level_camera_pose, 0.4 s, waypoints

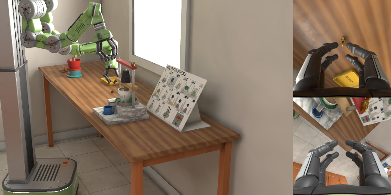R -190 408 2002, 31 94 -15, 91 -34 -23, 18, tips 18 -17 147, 18 17 146, -18 17 147, -18 -17 146. L -234 695 2605, 1 100 1, -99 1 13, 20, tips 18 18 147, 18 -18 146, -18 -18 146, -18 18 147. Base. Camera 1540, 0 30 95, 100 0 0
R453602751531594485591466477018t500500500i500500500m500500500r500500500 L441674901501600501401501513020t500500500i500500500m500500500r500500500 B500500500

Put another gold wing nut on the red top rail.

R452602751531594485591467477018r500501500 L441690901500600500402500519020i500499500
